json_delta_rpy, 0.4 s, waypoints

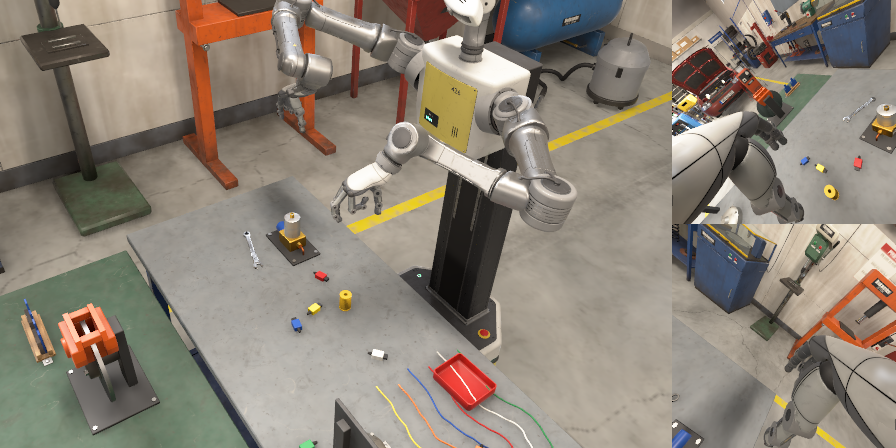R 518 -244 351, 0 0 -100, 5 -100 0, 58, tips 10 -1 134, 16 100 136, 7 47 80, -11 43 71. L 595 202 336, 0 0 -100, -95 32 0, 85, tips 10 0 134, 26 -101 135, 6 -102 135, -11 -43 72. Base. Camera 1363 1169 1299, -46 -63 -63, -82 57 3

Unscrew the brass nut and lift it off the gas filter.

{"right": {"position": {"x": 17.4, "y": 29.7, "z": -39.3}, "rotation": {"roll": -0.3, "pitch": 0.1, "yaw": -40.4}, "grip": 0.46, "thumb": {"thumb_x": 1.5, "thumb_y": 6.9, "thumb_z": -0.1}, "index": {"index_x": 0.6, "index_y": -8.2, "index_z": -3.1}, "middle": {"middle_x": 0.0, "middle_y": 0.0, "middle_z": 0.1}, "ring": {"ring_x": 0.0, "ring_y": 0.0, "ring_z": -0.6}}, "left": {"position": {"x": -17.0, "y": 16.1, "z": -73.7}, "rotation": {"roll": 0.0, "pitch": -0.2, "yaw": -8.3}, "grip": 0.68, "thumb": {"thumb_x": 1.7, "thumb_y": -8.1, "thumb_z": 0.0}, "index": {"index_x": 0.0, "index_y": 9.3, "index_z": -0.1}, "middle": {"middle_x": 0.0, "middle_y": 8.2, "middle_z": 0.0}, "ring": {"ring_x": 0.0, "ring_y": -0.7, "ring_z": -0.5}}, "base": {"forward": 0.1, "left": 0.1, "turn_left": 0.0}}
